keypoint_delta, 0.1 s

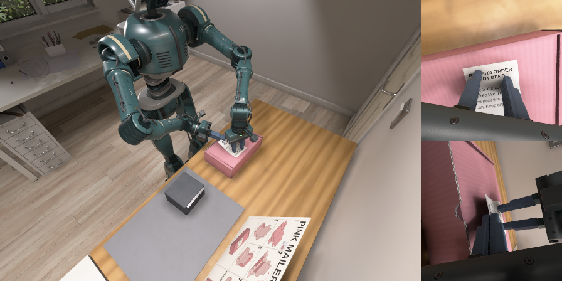R 47 703 616, 93 28 -23, 23 -95 -20, 0. L 114 711 561, 5 100 -4, -91 2 -41, 30. Base. Camera 1621, -1 76 65, 100 1 0

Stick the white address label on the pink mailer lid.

R500500500497512502502489497 L500503500496500498504500502 B500500500
